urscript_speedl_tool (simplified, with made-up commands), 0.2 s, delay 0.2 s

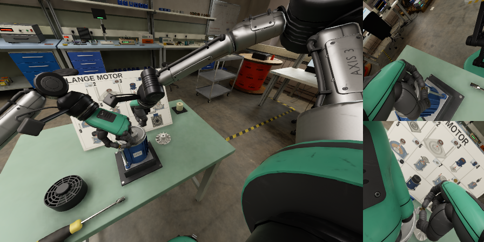R -139 327 370, 0 100 -1, -61 1 79, 0, tips 18 35 106, 19 55 108, 7 45 63, -10 42 57, -22 42 51. L -167 327 247, 0 100 1, -100 0 -8, 0, tips 17 -35 107, 19 -55 108, 6 -45 63, -10 -42 56, -22 -42 51. Base. Head -33 32. Camera 491, 5 63 77, 100 -8 0

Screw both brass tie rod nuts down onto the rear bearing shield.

right: speedl(in_tool([0.002, 0.001, 0.003, 0.03, 0.00, -0.34]), a=5)
right: rq_move(244)
right: set_thumb([-0.001, -0.011, 0.005])
right: set_index([-0.005, 0.011, 0.001])
right: set_middle([0.000, 0.000, 0.000])
right: set_ring([0.000, 0.000, 0.000])
right: set_little([0.000, 0.000, 0.000])
left: speedl(in_tool([-0.001, 0.000, -0.001, 0.02, 0.00, -0.32]), a=5)
left: rq_move(246)
left: set_thumb([-0.001, 0.009, 0.000])
left: set_index([0.000, -0.010, -0.002])
left: set_middle([0.000, 0.000, 0.000])
left: set_ring([0.000, 0.000, 0.000])
left: set_little([0.000, 0.000, 0.000])
set_base([0.000, 0.000, 0.00])
set_head([0.00, 0.00])
